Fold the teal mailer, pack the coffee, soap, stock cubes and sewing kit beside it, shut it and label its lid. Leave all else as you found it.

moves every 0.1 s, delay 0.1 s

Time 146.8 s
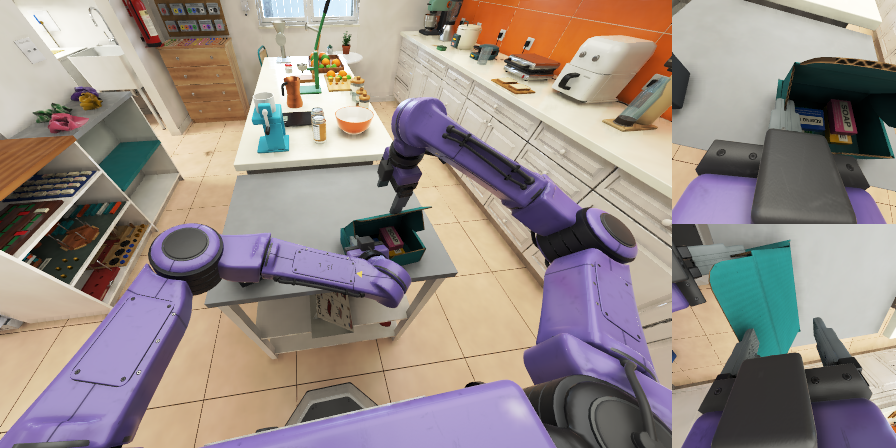C549 R534601356496598517474482595079e601575302 L512627343479550584597502523002e442576295 E490549

R502525491
R501525493
R501521495e504513496 L500499500500500500522
R500515497e503510497
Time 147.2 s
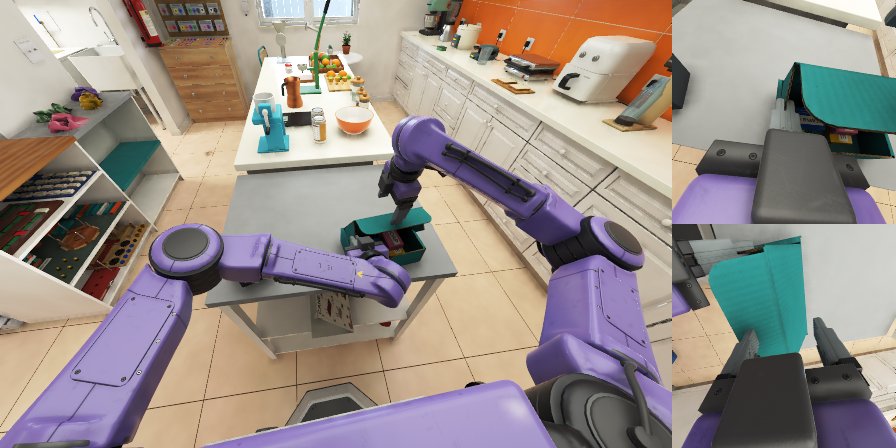C549 R535607353496599517474483595079e604577300 L512627343479550584597502522002e443576295 E490549

L500500500
hold
L498499491496500499500
L496495474490500497500
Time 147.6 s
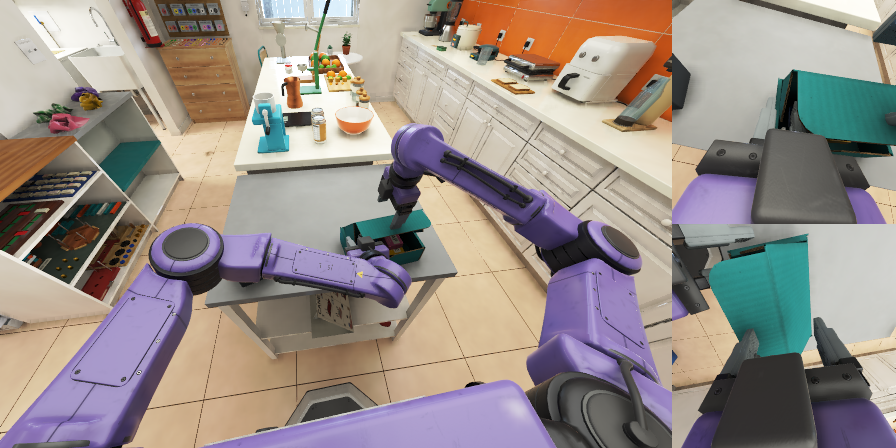C549 R535610353496599516474483595080e604579300 L512627343479550584597502522024e443576295 E490549

L485493463487500496536
L467494463e464487499
L457502475489501494500e447498497
L460513491482504488500
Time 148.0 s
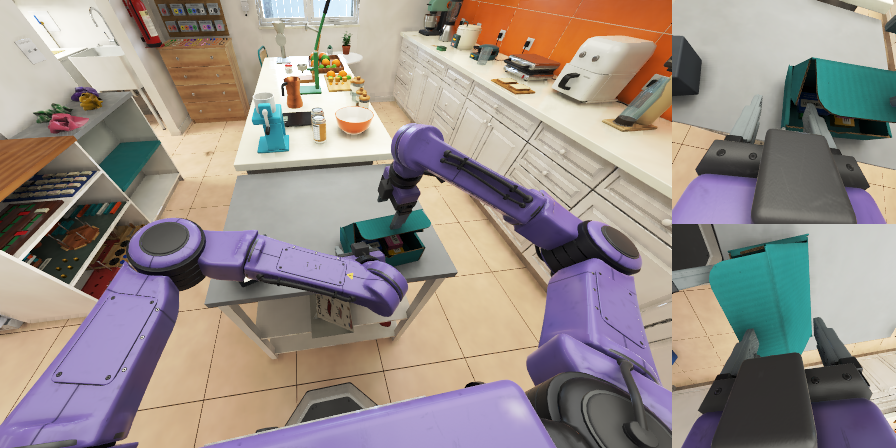C549 R535609353496599516474483595080e604579300 L507625333482559579598501522060e437572295 E490549

L470522504473507480534
L481530512466510474500e429533480
L491533515469510475500e448535481
L500536516479507481500e470534486
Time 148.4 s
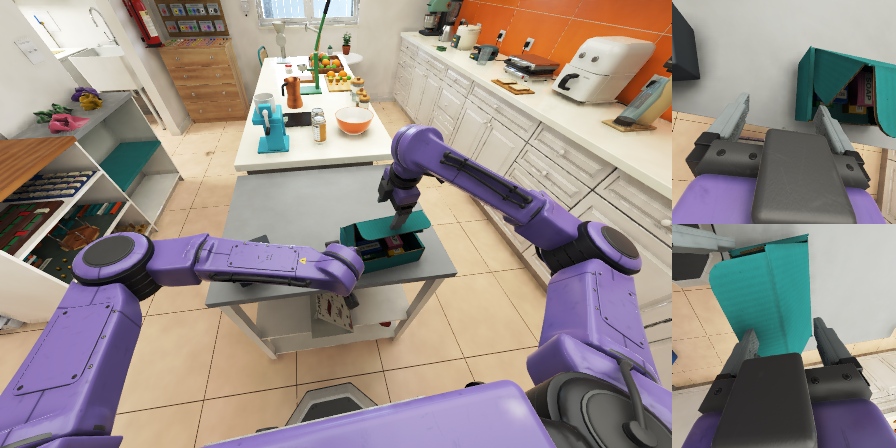C549 R535610353496599516474483595080e605579300 L498632333500580560598487517094e417578292 E490549

L505535513489504489500e491527493
L505531508e500520497
L503523504
hold
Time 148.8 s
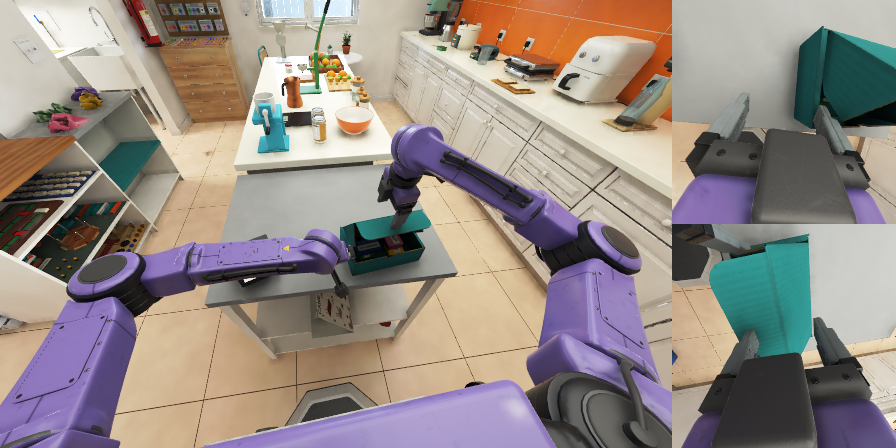C549 R535610352496599516474483595080e604579300 L499641336514587548596477514094e410586288 E490549

hold
hold
hold
hold
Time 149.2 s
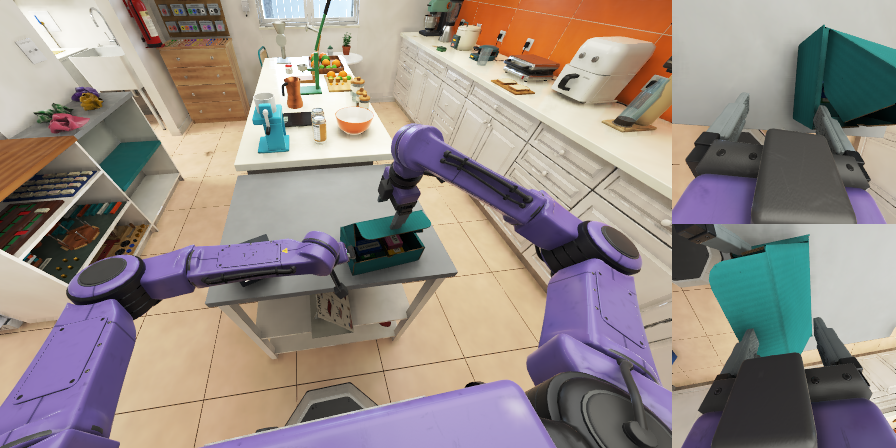C549 R535610353496599517474483595080e605579300 L499642337516586549596474514094e410588288 E490549

R501513499500501501496
R502524496500502501486
R503533494
R503536496501502500496
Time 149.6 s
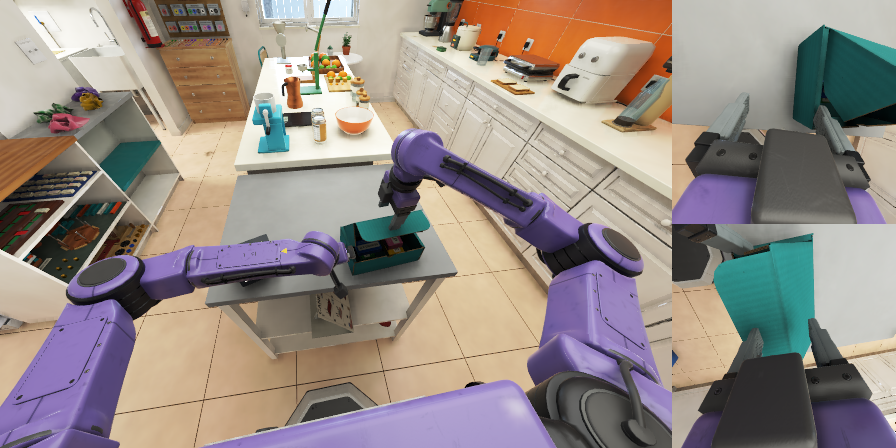C549 R535613352496599516475483595067e605580300 L499642337516586549595474514094e409588288 E490549

R502534499501501500500
R501531503501501500495e503515495
R500527505502500501500e501515496
R500523506504500501500
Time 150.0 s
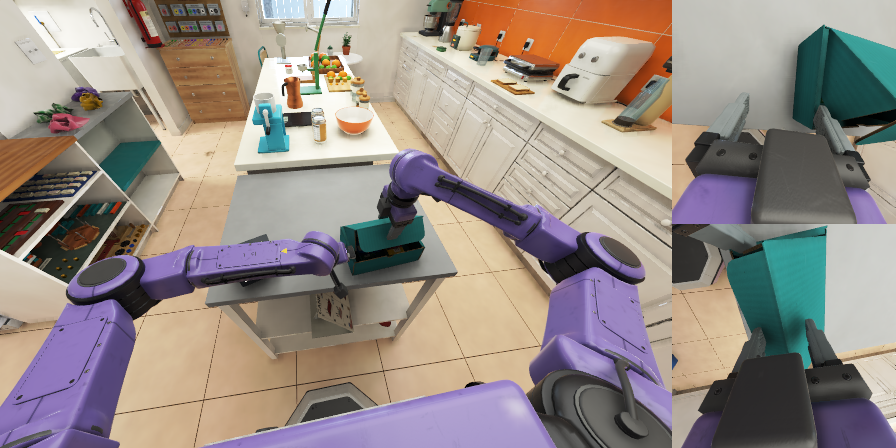C549 R536622350496599517476483596059e607584298 L499642337517586549595474514094e410588288 E490549

R500517505
hold
hold
hold
